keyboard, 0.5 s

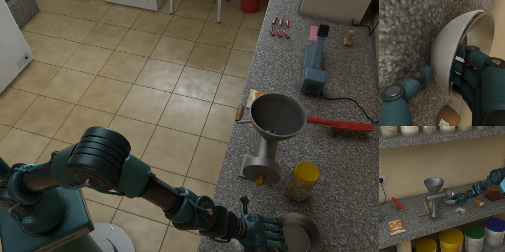R 260 968 291, 79 61 -1, 61 -79 0, 21, tips 0 -22 144, 35 20 147, 12 17 146, -12 17 146, -35 25 147. Camera 1867, 0 80 60, 100 0 0

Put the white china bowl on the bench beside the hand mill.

> x6 middle 0 -7 0 ring 0 -7 0
